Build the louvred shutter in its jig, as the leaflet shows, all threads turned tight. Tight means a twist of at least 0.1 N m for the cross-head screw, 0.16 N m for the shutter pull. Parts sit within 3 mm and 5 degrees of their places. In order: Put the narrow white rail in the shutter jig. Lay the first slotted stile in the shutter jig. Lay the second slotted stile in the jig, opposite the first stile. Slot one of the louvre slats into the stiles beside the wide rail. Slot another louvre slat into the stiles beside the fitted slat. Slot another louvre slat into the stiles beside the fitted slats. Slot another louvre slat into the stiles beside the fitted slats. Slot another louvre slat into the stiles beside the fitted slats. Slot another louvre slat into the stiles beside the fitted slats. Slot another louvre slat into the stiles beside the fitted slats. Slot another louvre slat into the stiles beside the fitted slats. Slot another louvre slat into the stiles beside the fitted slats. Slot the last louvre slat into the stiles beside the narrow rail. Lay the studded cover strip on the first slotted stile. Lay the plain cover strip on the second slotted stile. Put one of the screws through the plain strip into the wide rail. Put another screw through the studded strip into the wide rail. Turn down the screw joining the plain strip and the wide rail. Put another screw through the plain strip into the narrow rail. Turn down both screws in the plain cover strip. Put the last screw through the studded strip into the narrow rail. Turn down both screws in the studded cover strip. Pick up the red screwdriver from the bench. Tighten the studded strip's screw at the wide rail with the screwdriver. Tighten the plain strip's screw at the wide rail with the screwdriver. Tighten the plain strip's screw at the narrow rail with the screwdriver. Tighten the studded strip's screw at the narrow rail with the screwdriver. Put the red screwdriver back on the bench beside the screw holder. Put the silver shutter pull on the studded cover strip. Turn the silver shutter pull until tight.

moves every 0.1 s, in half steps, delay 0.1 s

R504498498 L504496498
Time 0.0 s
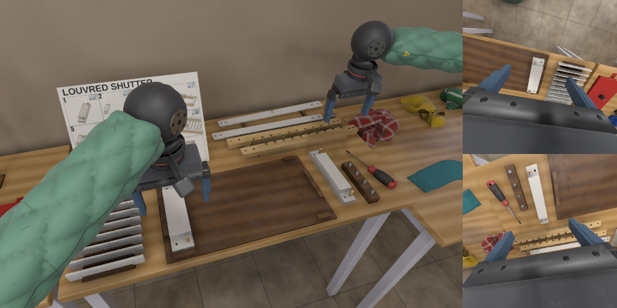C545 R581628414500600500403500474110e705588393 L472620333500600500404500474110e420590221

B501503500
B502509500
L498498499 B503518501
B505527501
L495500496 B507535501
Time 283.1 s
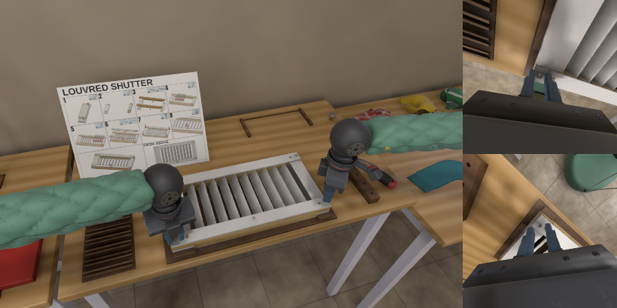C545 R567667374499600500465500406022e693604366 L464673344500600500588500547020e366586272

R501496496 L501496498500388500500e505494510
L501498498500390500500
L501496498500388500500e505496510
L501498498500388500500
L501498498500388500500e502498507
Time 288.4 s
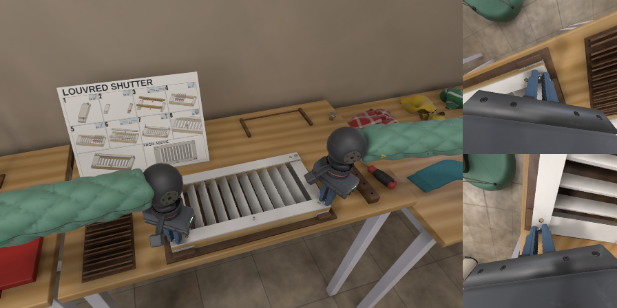C545 R567673374500600500446500584010e693607366 L464673344500600500409500541010e366583272

R501498498500610500500 L502498499500612500500
R499498498500608500500e492500506 L502498499500610500500e502504509
R499498498500608500500 L502498499500610500500
R499498498500608500500e494500505 L502498499500610500500e500506508
R499498498500610500500 L502498499501610498500
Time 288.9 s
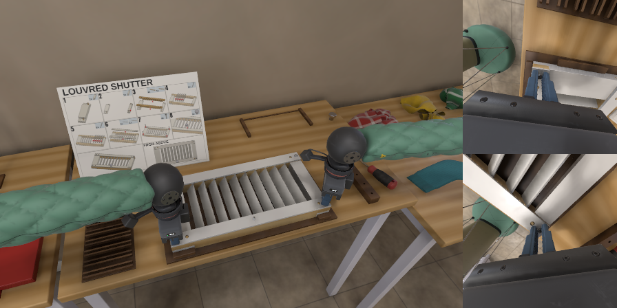C545 R567673374500600500542500591010e693607366 L464673344499600500488500599010e366584272

R499498498500606500500 L503498497501608498500e502506507
R499498498500608500500 L503498497500612500500
R501498498500608500500e494500505 L503498497500610500500e502504509
R501498498500610500500 L501498496500612500500
R499498498500610500500 L501498496500612500500e502504507
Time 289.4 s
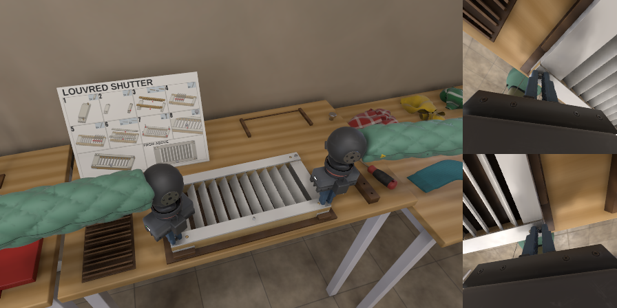C545 R567673374500600500599500514010e693608366 L464673345500600500578500563010e366585272

R499500498500606500500e492502506 L501498498500608500500
R501500498500606500500 L501498498500610500500
R501500498500608500500 L501498498500612500500e502506509
R501500498500610500500 L501498498500612500500
R501500498500584500500 L501498498500584500500
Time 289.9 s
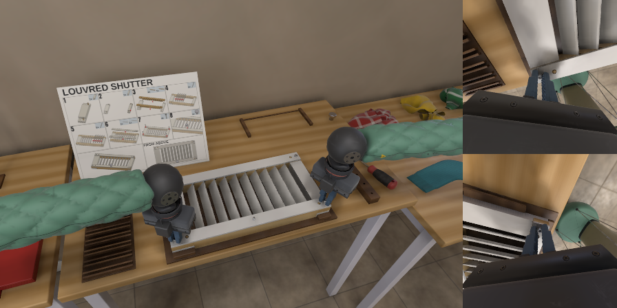C545 R567673374500600500564500423010e693608366 L464673345500600500593500464010e366586272

R501500498500542500500e494500505 L501498498500540500500
hold
hold
L499498498500500500500
hold
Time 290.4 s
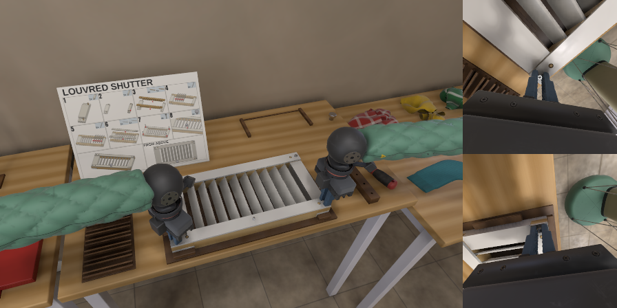C545 R567673374500600500530500405010e693608367 L464673344500600500573500432010e365587272

hold
R501500498500498500510 L499498498500500500510
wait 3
L501498498
hold
R501500498500476500500 L501498498500476500500
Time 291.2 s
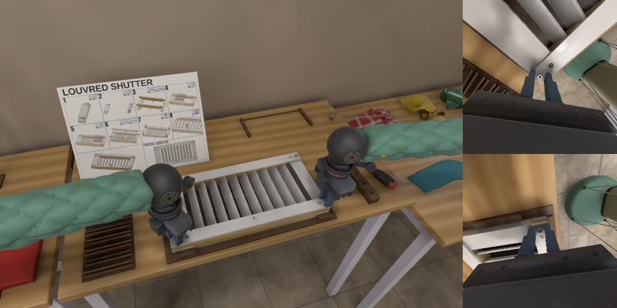C545 R567673374500600500530500405019e693608367 L464673344500600500573500432020e365587272

R501500498500432500500 L501498498500432500500e506496508
R499500498500400500500e494500505 L501498498500400500500
R499500496500390500500 L501498498500390500500e504498507
R499500496500388500500 L501498498500392500500
R501500498500386500500 L501498498500388500500e505496512
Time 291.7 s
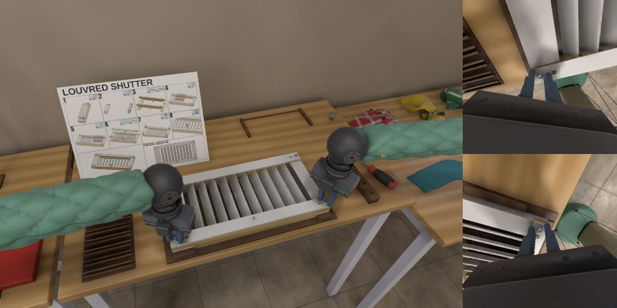C545 R567673374500600500580500440020e692607367 L464673344500600500599500488020e366586272

R501500498500390500500 L501500498500390500500
R501500498500388500500 L501498498500388500500e505496510
R501500496500390500500 L501498496500390500500
R501500496500388500500e494500505 L501498496500390500500e505500510
R501500498500388500500 L501498498500388500500
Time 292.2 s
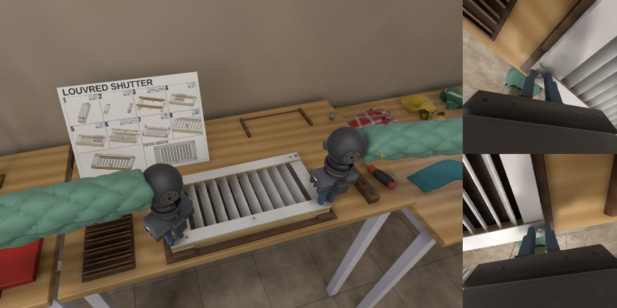C545 R567673374500600500593500537020e693608367 L464673344500600500563500578020e366585272

R501500498500390500500 L500498500500390500500e504498509
R501500498500386500500 L501498498500388500500
R501500498500390500500e494500505 L502498499500390500500e505494510
R501500498498390499500 L501498498500388500500
R501500498498390499500 L501498498500390500500e505496510
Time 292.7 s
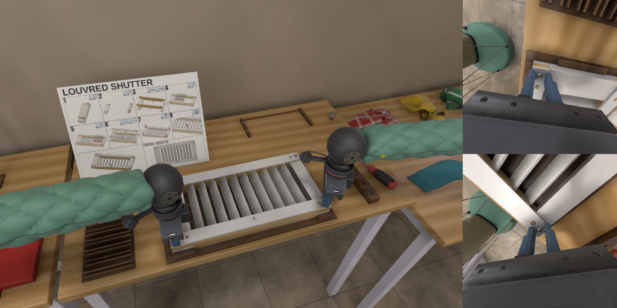C545 R567673374500600500515500599020e693607366 L464673344500600500465500594020e366584272

R501500498500390500500 L501498498500392500500
R499500498500390500500e494500505 L501498498500390500500e504496509
R499500498500390500500 L501498498500390500500
R499500496500386500500 L501498498500388500500e502496507
R499500496498388499500e496502505 L499498498500390500500
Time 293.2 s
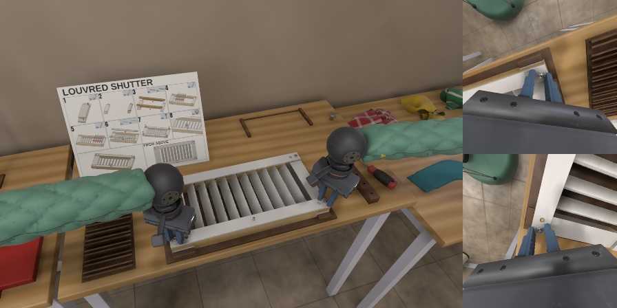C545 R567673374500600500424500565020e692607367 L464673344500600500402500519020e367583273

R499500496498390499500 L499498498500390500500
R501500498500390500500e497500503 L501498498500390500500
R501500498500390500500 L501500498500390500500e503498505
R501500496500388500500 L501498498502388501500
R501500498500388500500 L501498498500388500500e502496507
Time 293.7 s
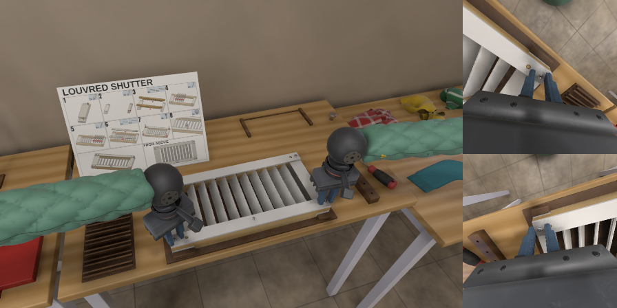C545 R567673374500600500405500469020e692607366 L464673344500600500432500427020e367582272

R501500498501390498500 L501498498500390500500
R501500498501388498500e492500506 L501498498500390500500e505496510
R501500498500414500500 L501498498500414500500
R502500499500456500500 L501498498500456500500
R502500499500488500500
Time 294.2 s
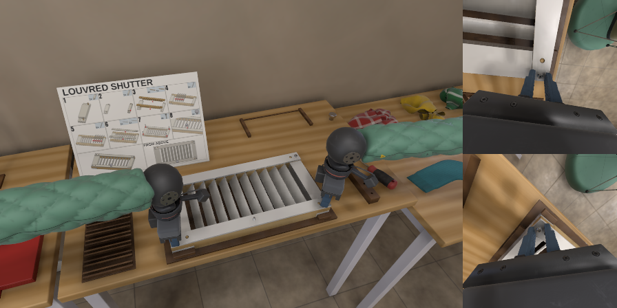C545 R567673374500600500471500404020e692607367 L464673344500600500521500402020e367580273

hold
hold
R501500498501502498481 L501498498500500500480
hold
hold
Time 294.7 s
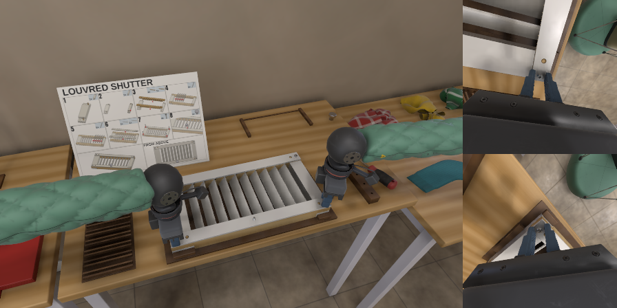C545 R567673374500600500477500403019e692607367 L464673344500600500526500403020e367580272

hold
hold
hold
R501500496500526500500 L501498498500524500500
R501500496500568500500e497502503 L501498498500568500500e502504509
R501500496500600500500 L501498498500598500500
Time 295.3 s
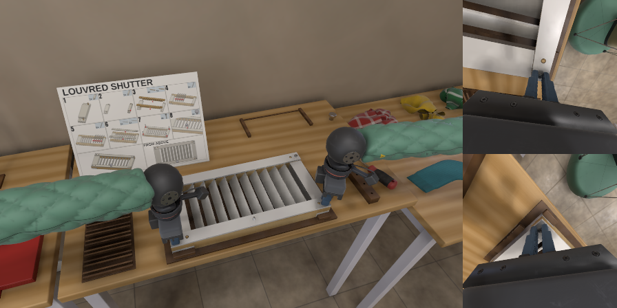C545 R567673374500600500470501405010e692607367 L464673344500600500519500402010e367581272

R501500496500614500500e495502503 L501498498500610500500e502506509
R501500496500614500500 L501498498500610500500
R501500496500612500500 L501498498500612500500e502506509
R501500496500614500500 L501498498500612500500
R499500496500614500500e494502505 L501498498500610500500e504504509
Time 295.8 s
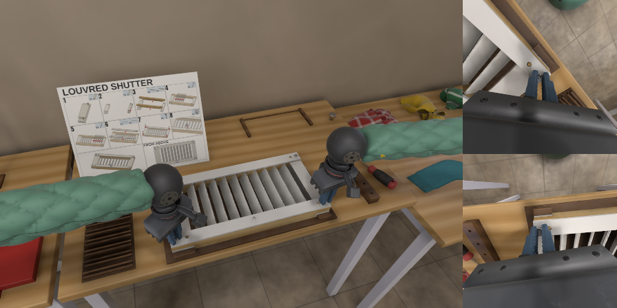C545 R567673374500600500405500470010e692607367 L464673344500600500430500429010e367582272

R499500496500614500500 L501500498500610500500
R499500496500614500500e494502507 L501500498500612500500e505506512
R499500496500612500500 L501500498500610500500
R499500496500614500500e494502505 L502500499500610500500e503504511
R499500496498614499500 L502500499500610500500
